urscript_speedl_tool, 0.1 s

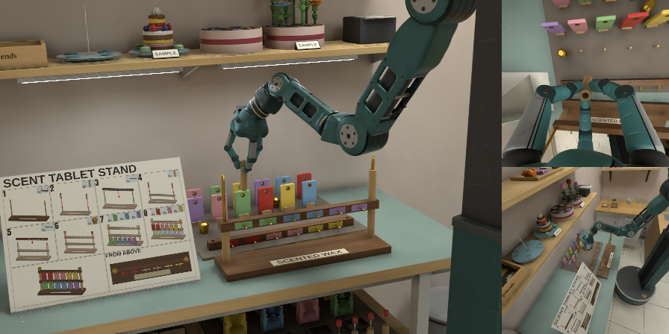R -31 458 1590, -17 97 17, 96 20 -20, 12, tips 0 -13 152, 13 7 152, -13 7 152. Base. Camera 667, -1 28 96, 100 3 0

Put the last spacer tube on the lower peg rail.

speedl(in_tool([-0.197, -0.058, -0.193, 0.04, -0.09, -0.61]), a=5)
rq_move(255)
set_thumb([0.000, 0.000, 0.000])
set_index([0.000, 0.000, 0.000])
set_middle([0.000, 0.000, 0.000])
set_base([0.000, 0.000, 0.00])
